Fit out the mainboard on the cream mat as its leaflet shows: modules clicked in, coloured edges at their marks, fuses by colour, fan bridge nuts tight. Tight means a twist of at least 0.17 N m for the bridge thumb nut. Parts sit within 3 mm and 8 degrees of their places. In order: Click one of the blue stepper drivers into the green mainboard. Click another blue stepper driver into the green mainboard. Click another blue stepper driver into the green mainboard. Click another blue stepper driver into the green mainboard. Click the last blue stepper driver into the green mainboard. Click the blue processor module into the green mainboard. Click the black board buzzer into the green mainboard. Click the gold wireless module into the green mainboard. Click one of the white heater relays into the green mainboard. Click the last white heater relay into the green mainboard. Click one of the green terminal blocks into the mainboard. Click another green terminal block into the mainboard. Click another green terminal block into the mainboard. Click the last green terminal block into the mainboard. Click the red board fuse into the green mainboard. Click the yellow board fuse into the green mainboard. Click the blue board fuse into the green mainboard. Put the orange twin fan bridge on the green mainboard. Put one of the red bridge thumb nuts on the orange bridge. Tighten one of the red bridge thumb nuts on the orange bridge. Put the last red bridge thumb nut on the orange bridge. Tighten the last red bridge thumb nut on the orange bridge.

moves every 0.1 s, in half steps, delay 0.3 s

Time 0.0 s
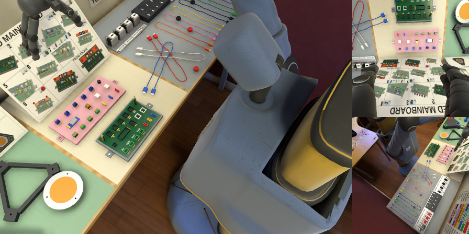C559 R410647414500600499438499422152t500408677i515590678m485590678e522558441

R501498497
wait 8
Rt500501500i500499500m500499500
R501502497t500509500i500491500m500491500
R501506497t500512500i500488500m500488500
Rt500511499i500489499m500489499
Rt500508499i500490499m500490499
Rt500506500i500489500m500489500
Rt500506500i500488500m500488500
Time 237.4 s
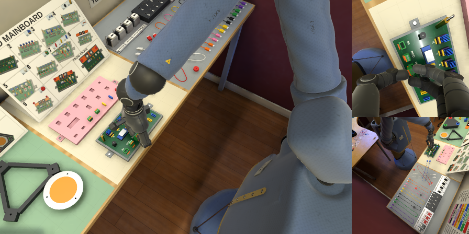C559 R473710359499600500447499585001t500486659i515513661m485506658e557558400

hold
R497500499503502501500e490508506
R497504502504504500500e484514512
R498506501e483518518
R499504498e488518522
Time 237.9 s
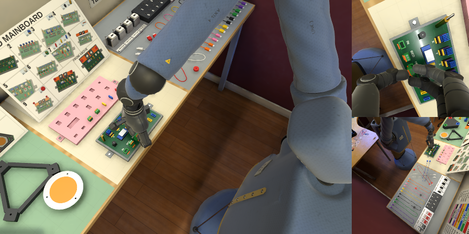C559 R473710359499600500448499585001t500486659i515513661m485506658e557558400

R501502497500492500500e491512515
R499504498502488499500e493506504
R501504497502498499500
R501504497500510500500
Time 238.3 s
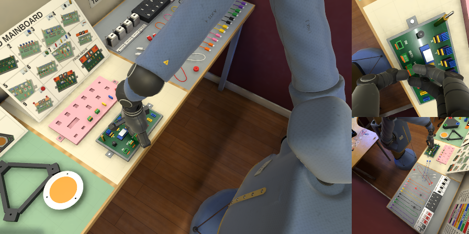C559 R472712359499600502449498586001t500486659i515513661m485506658e555560403

R501504497500518500500
R501504497500516500500
R501504497500504500500
R500502500500492500500
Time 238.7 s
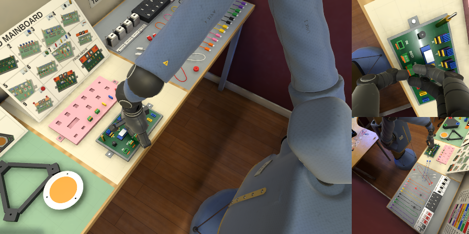C559 R472712359499600502448498585001t500486659i515513661m485506658e554561404

R500502500502490499500
hold
R501500497
Rt500505498i500491495
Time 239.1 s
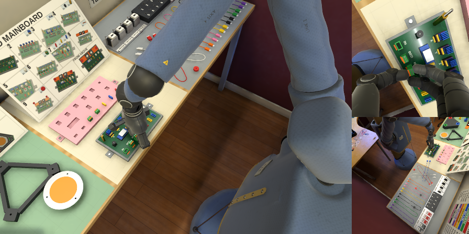C559 R472712359499600502451498587001t500486659i515513661m485506658e554562405

R501500497500498500500t500507497i500490494m500498499
R500504500498488504500t500512494i500486492m500494497
R500508500497480507500t500515491i500483490m500492496
R500510500499484506500m500494496
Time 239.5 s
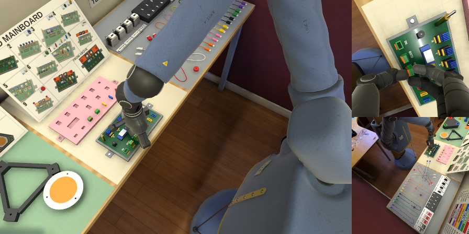C559 R472712359499600503449497586001t500486659i515513661m485506658e554562404

R499514498t500516491i500482490m500496498
R499516498
R498518501e488506500
R498516501t500515491i500484494
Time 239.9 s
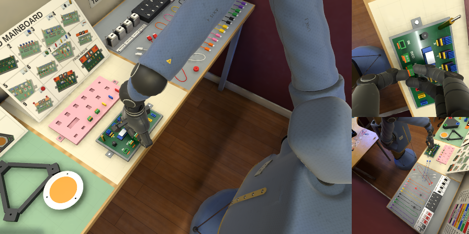C559 R472713359496600501441497581000t500486658i515514660m485500655e555562406

R498518501
hold
hold
R499510498
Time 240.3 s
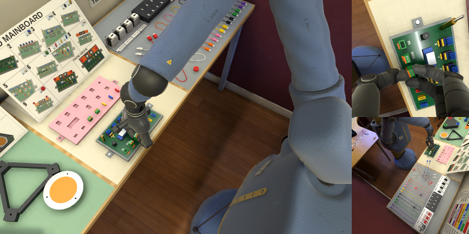C559 R472714359495600501441496580000t500488657i515512659m485500655e555562406

R501504497502500499500
R501500497
R501496497500502500500
R501494497497508499500
